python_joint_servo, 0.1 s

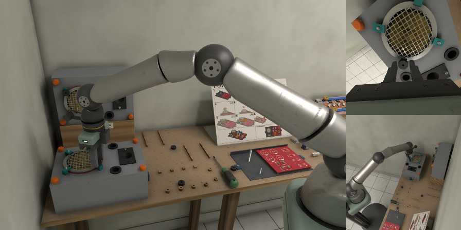R joints 2 58 8 59 -8 64 0, 721 20 155, 0 0 -100, 11 -99 0, 30. Torso joints 565. Base. Camera 295 597 670, 26 -85 -45, -95 -31 4
arm.servo_j([0.041, 1.015, 0.148, 1.024, -0.142, 1.110, -0.008])
arm.gripper.move(0.030)
torso.move(0.565)
base.move(0.000, 0.000, 0.000)

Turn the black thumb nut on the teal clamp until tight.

arm.servo_j([0.041, 1.014, 0.148, 1.025, -0.142, 1.109, -0.007])
arm.gripper.move(0.003)
